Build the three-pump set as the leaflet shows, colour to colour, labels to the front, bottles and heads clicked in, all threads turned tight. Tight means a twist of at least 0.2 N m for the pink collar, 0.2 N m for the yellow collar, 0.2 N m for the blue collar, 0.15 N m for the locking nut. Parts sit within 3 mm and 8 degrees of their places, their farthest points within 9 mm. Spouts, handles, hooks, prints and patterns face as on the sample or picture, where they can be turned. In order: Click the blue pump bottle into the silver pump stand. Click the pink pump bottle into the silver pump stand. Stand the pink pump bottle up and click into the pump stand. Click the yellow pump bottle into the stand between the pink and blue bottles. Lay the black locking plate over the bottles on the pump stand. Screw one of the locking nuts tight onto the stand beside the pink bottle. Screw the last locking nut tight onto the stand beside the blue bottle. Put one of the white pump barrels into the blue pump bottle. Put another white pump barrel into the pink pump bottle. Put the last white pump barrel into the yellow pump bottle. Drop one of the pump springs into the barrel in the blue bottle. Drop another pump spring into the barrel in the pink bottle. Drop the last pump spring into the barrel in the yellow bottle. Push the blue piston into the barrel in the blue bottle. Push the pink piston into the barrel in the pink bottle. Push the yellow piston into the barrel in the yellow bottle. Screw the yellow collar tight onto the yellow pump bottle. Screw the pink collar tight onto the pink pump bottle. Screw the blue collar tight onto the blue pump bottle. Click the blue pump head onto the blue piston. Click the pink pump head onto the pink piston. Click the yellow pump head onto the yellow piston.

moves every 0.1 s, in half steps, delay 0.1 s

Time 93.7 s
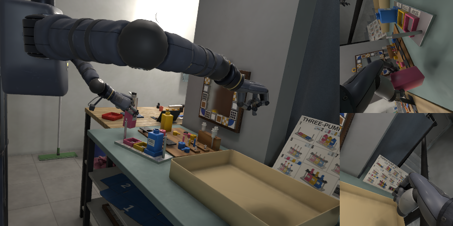C513 R575538467540590517584457533000t521544580i518547624m506544575r490540566l478539560e489498385 L460584596541556572415496552044t516484624i523425626m507426625r490457556l478459551e370509620

L496534502
L500518500
hold
hold
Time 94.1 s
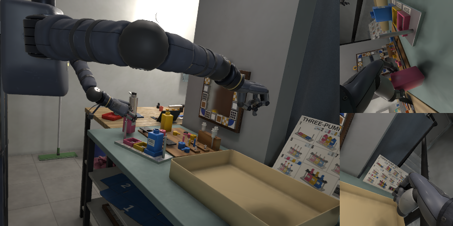C513 R575539467539590517584457533000t521544580i518547624m506544575r490540566l478539560e489498385 L459590597543553573414499551044t516484624i523425626m507426625r490457556l478459551e373513619

Lt500475495i500513497m499512497
L500500500
hold
hold
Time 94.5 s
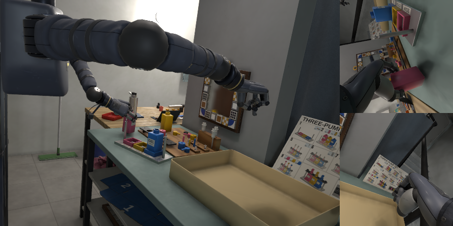C513 R575539467540590517584457533000t521544580i518547624m506544575r490540566l478539560e489498385 L459590597543553573414499551044t515485624i524426625m506426626r490457556l478459551e373513619

L499506498501500497500
L499512498503500496500
L497514499t503475495
L497514499
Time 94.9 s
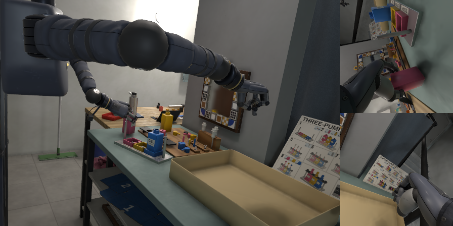C513 R575538467540590517584457533000t521544580i518547624m506544575r490540566l478539560e489498385 L459591597544552574414500551044t514485624i525426625m506426626r490457556l478459551e374514619

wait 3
L500502500t501487498i499506499m500506498
Lt499500500i500501500m500501500
Lt500501500i500499500m500498500
Lt500502500i500497500m500497500
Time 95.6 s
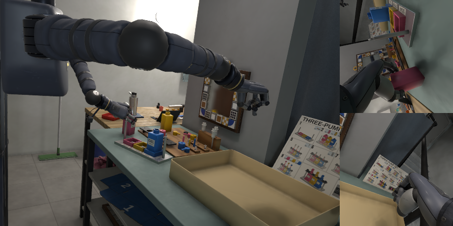C513 R575538467540590517584457533000t521544580i518547624m506544575r490540566l478539560e489498385 L459593597544551574414500551045t515486624i524425625m506426625r490457556l478459551e374515619

Lt501502500i500496500m500496500
Lt501506500i500492500m500491500r500501502l500501501
Lt500506500i500491500m500491500r500503503l501503503
Lt500504500m500493500r500502506l501502505
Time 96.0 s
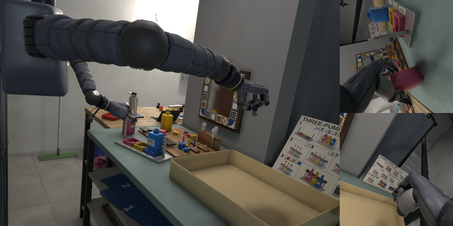C513 R575539467539590517584457533000t521544580i518547624m506544575r490540566l478539560e489498385 L459593597544552574414500551054t515490625i524420625m506420626r490458556l478459551e375516619

Lt500501500r500501504
Lr500500503l500500502
Lt500499500r500500502l500500502
Lr500500502
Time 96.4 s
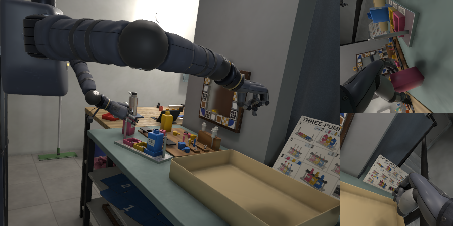C513 R575539467540590517584457533000t521544580i518547624m506544575r490540566l478539560e489498385 L459593597544552574414500551064t515493625i524414625m506414625r490460563l479461556e375516619

Lr500500502l500500502
Lr500500502
L499494498r500500502l500500502
L497482495
L495466491499500498500
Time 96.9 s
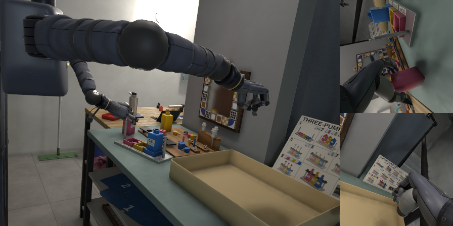C513 R575539467540590517584457533000t521544580i518547624m506544575r490540566l478539560e489498385 L459593596544552574414500551064t515493625i524414625m506414625r490460565l478461559e374515619

L494454489
L496456493492494502500
L499468498479486504500
L503480501471482504500
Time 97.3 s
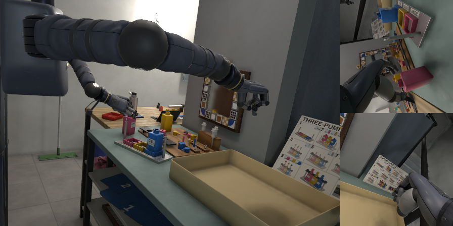C513 R575538467540590517584457533000t521544580i518547624m506544575r490540566l478539560e489498385 L458584595541555573412502548064t515493625i524414625m506414625r490460566l478461560e370512619

L504484503467480506500
L502486504467478506500
L502486504469480505500
L503486505469480505500
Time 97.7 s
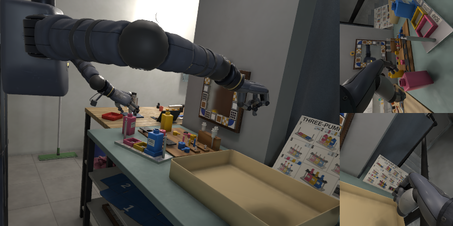C513 R575539467539590517584457533000t521544580i518547624m506544575r490540566l478539560e489498385 L458581595528573562406508533064t515493625i524414625m506414625r490460566l478461560e368509619

L503486505469480505500
L505486504469480505500
L504486507469480505500
L504486507467480506500
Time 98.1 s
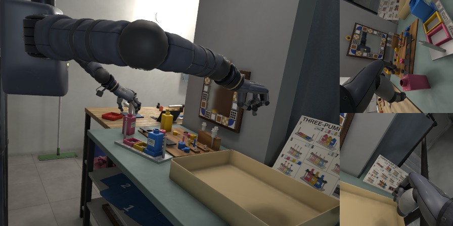C513 R575539467540590517584457533000t521544580i518547624m506544575r490540566l478539560e489498385 L458578595517587547402510516064t515493625i524414625m506414625r490460566l478461560e366506619

L502488508467480506500
L502488508469480505500
L503488510469480505500
L505492509469480505500
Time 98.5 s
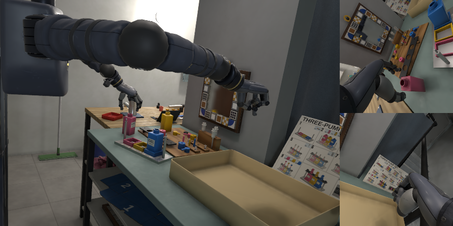C513 R575538467540590517584457533000t521544580i518547624m506544575r490540566l478539560e489498385 L459576596507596526400508499064t515493625i524414625m506414625r490460566l478461560e363504619

L506496511469480505500
L505500513471482506500
L505508513478484505500
L505510509486490503500
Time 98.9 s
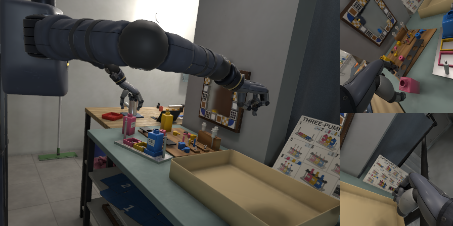C513 R575539467540590517584457533000t521544580i518547624m506544575r490540566l478539560e489498385 L459576598501600505401502483064t515493625i524414625m506414625r490460566l478461560e362503619

L502508504494496501500
hold
hold
hold
L498516501t500492500i499509500m500508500e506496503
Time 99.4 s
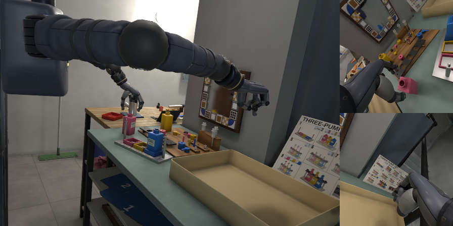C513 R575539467540590517584457533000t521544580i518547624m506544575r490540566l478539560e489498385 L460577599500600500402500480064t515493625i524414625m506414625r490460566l478461560e363503619

L497532504t500489500i499512500m500512500
L499532503t500494500i500506500m500507500
L497528499t500492499i500503500m500503499r500500499l501500499
L499516498t500499500i500502500m500503500r499500500l501500500
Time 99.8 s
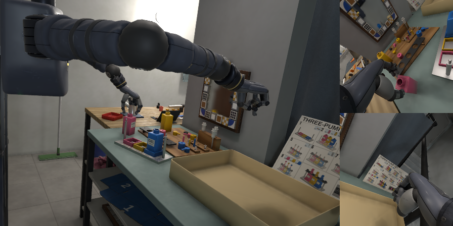C513 R575539467539590517584457533000t521544580i518547624m506544575r490540566l478539560e489498385 L460582599500600500402500480046t515484625i523424625m506423626r490460566l478461560e365504619

Li500501500m500501500
Lt501489498i500507499m500507498r500500499l500500499
Lt500498500i500501500m500501500r500500501l500500501
Lt500493499i500503500m500504500r500500499l500500499
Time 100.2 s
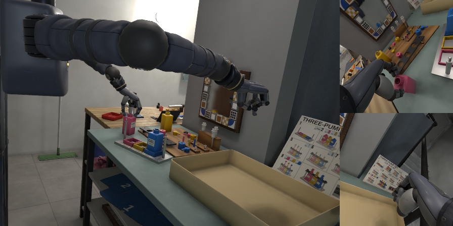C513 R575538467540590517584457533000t521544580i518547624m506544575r490540566l478539560e489498385 L459584599500600500402500480039t515480624i524426625m506426625r490460565l479461559e366504619

Lt499497501i500505501m500505501r500500501l500500501
Lt500491500i500511500m500511500
Lt500499500i500502500m500501500
Lt501489497i499505498m500505498r500499498l501499498
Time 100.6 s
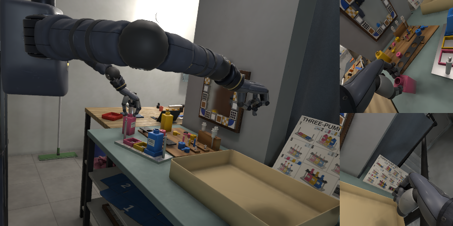C513 R575539467540590517584457533000t521544580i518547624m506544575r490540566l478539560e489498385 L459584599500600500402500480024t515473624i524433626m506433625r490460566l478461560e366504619

Lt500501500i500501500m500502500r500499500l501500500
Lt500494499i500506499m500505499r500500499l500500499
Lt501486496i499510498m500508498r500500497l500500498
L500498500t502479493i498511497m500509496
